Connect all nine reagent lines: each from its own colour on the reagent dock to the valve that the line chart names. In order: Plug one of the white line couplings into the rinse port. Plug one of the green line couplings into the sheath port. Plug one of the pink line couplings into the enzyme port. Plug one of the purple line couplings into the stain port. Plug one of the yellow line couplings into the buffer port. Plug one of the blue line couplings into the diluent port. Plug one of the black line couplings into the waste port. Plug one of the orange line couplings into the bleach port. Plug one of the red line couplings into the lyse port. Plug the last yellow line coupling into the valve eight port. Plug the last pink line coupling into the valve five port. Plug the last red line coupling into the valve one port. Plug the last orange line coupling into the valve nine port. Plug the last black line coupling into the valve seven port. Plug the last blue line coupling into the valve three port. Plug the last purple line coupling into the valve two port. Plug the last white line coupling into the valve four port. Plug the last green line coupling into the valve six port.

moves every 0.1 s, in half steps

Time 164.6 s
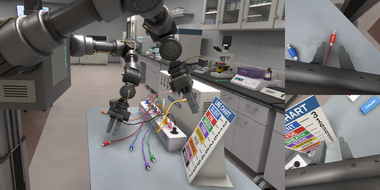C515 R545559432545588487473500404032e494473390 L465617505468589467429500570032e482522579

L482540479497506501500
L481542481
L486534485500502500500
L490524491
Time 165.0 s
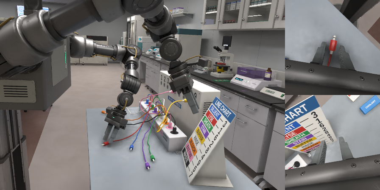C515 R545559432545588487473500404032e494473390 L461626501466588467431500572032e484529575

L492516493
hold
hold
hold
L500500500500500500468
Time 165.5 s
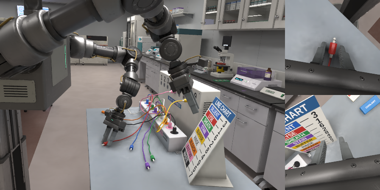C515 R545559432545588487473500404032e494473390 L460628500466588467431500572032e484531574

L500500500
hold
hold
hold
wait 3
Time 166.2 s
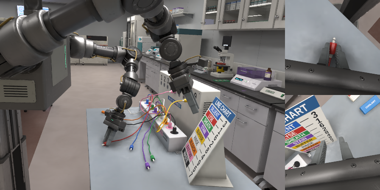C515 R545559432545588487473500404032e494473390 L460628500466588467431500572015e484531574

L503490503
L506480506
L511464510500498500500
L514450515500494500500
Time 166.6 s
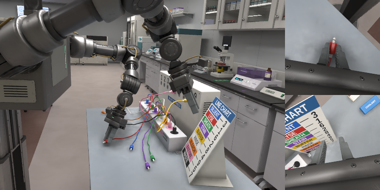C515 R545559432545588487473500404032e494473390 L461625501466588467431500572015e484528576

L521436519500486500500
L526428523500478500500e479438544
L529424526500472500500
L531426527500466500500
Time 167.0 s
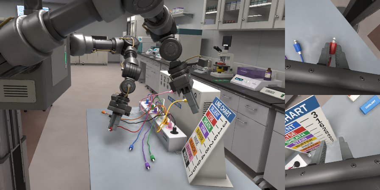C515 R545559432545588487473500404032e494473390 L467609506472588463421500561015e479515585

L531428527500464500500
L532432530500464500500
L534438532500462500500
L535444535499462502500
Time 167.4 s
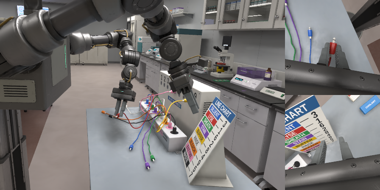C515 R545559432545588487473500404032e494473390 L474595513483588456407500537015e469506597

L536450537500464500500
L538452538500464500500e452470537
L538454540500462500500e451472534
L537456542500462500500e452476531
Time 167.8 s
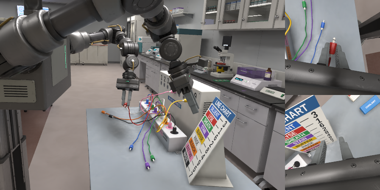C515 R545559432545588487473500404032e494473390 L482584521496588453400500509015e458500605

L536460545500464500500
L537464548500464500500
L536468550502464501500
L538468552502462501500
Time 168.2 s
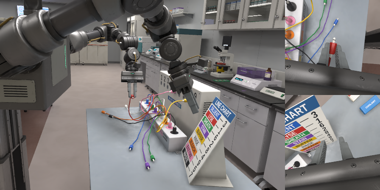C515 R545559432545588487473500404032e494473390 L490576531508588453402500482015e448497611

L537470554501462498500
L534472555501464498500
L534474557500464500500
L533476559502462501500
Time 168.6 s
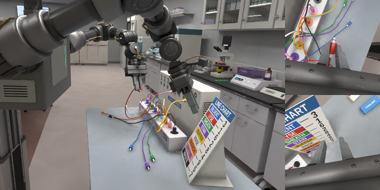C515 R545559432545588487473500404032e494473390 L498570543521588457410500456015e439497616

L533480561502464501500
L531482565500464500500e472496510
L529484566500464500500
L529486566501462498500
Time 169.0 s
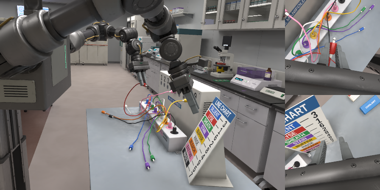C515 R545559432545588487473500404032e494473390 L504566557531588464425499433015e433497618

L528488568503462499500
L526490569502464501500
L523494573500462500500
L521498572500462500500
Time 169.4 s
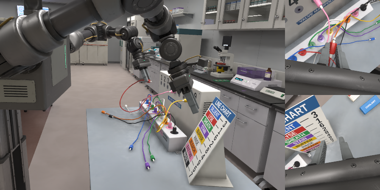C515 R545559432545588487473500404032e494473390 L510564572540588475447500415015e429498620

L519500576502462501500
L518502575502464501500
L515504576501464498500e486502504
L514506578501462498500
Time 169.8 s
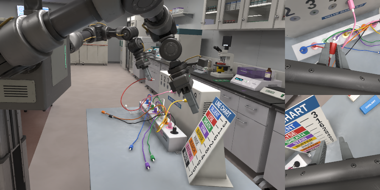C515 R545559432545588487473500404032e494473390 L514564588545588487472500404015e426500621

L512510578502462501500
L508518578502462501500
L506524578500462500500
L504528579500464500500
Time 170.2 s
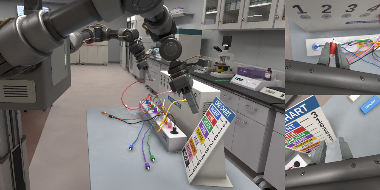C515 R545559432545588487473500404032e494473390 L516568606547588500500500400015e425502622

L507528574503466499500
L512530565503470499500
L520526549500478500500
L524522535500486500500
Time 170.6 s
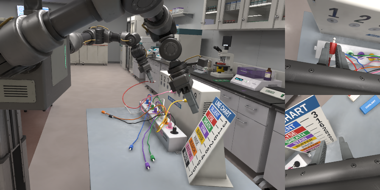C515 R545559432545588487473500404032e494473390 L518574620546588510522500402015e427504622

L523516520e526496492
L516508507e517490493
L510502501e509498497
Le507500498
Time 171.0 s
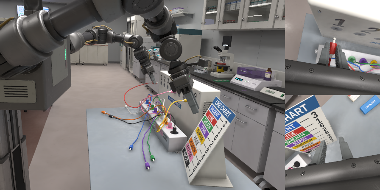C515 R546559432545588487473500404032e494473390 L523576622546588512524500403015e431503620

L498500499500498500500
hold
hold
hold
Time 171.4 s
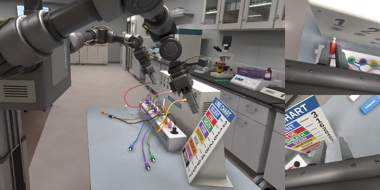C515 R545559432545588487473500404032e494473390 L522577622546588512525500403015e431503620

L510500503
L520500504501500498500
L525500506
L529498507501500498500
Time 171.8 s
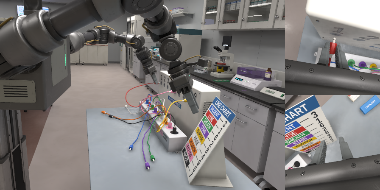C515 R545559432545588487473500404032e494473390 L527577623546588512525500403015e434503619

L530498506
L527500507501500496500
L529498507502500494500
L533498509502500492500
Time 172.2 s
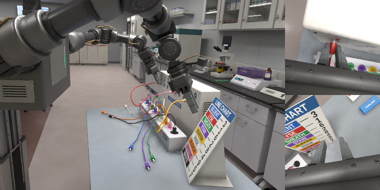C515 R545559432546588487473500404032e494473390 L530577624547588512525500403015e438503617

L539498511503500490500
L539498511
R508504501 L537498510501498490500
L537498510
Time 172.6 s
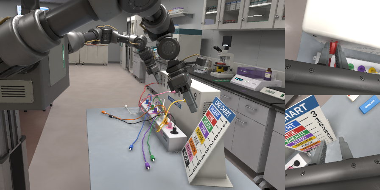C515 R544558432546588487473500404032e494473390 L531577625547588512525500403015e440503617

hold
L537498510504500489500
R510506503
hold
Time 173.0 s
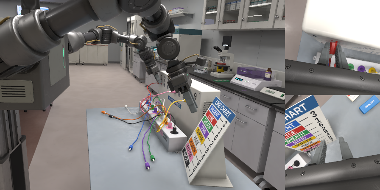C515 R544558431546588487473500404032e494473390 L531577624547588512525500403015e440503617

R511506504
hold
L537498510
R511508506 L527498509502500492500
L519498506502500494500
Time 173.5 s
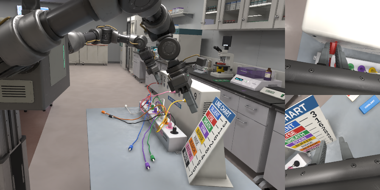C515 R544559431546588487473500404032e494473390 L531577624546588512524500403015e440503617

L512498502502498494500
L506500500501498496500
L503500499501500498500
R504500501 L496500499
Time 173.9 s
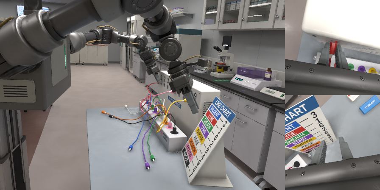C515 R545559432545588487473500404032e494473390 L531577624547588512525500403015e439503617

L496500499498500499500
R499500502
hold
hold
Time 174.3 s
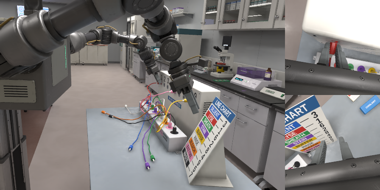C515 R546559432545588487473500404032e494473390 L531577624547587512525500403015e438503618

L498498499500500500500 B500500500
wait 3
L498498499500500500517
hold
hold
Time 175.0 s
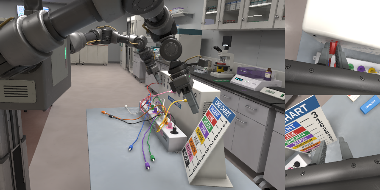C515 R546559432545588487473500404032e494473390 L531577624547588512525499403022e438503618

hold
hold
hold
L494492498
L484480497
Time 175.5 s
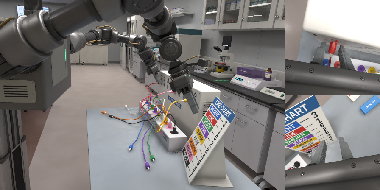C515 R546559432545588487473500404032e494473390 L530576624547588512525499403032e437503618

L477464494499498502500
L471452493499496502500
L465450491497490503500
L459456489492484504500
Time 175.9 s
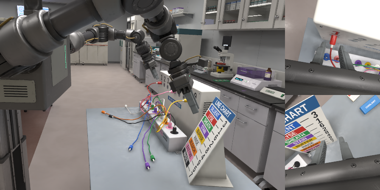C515 R545559432545588487473500404032e494473390 L525568623546588512527499404032e432500619

L461468489489476507500
L461482491487470508500
L461490491486466510500
L459496491486464510500
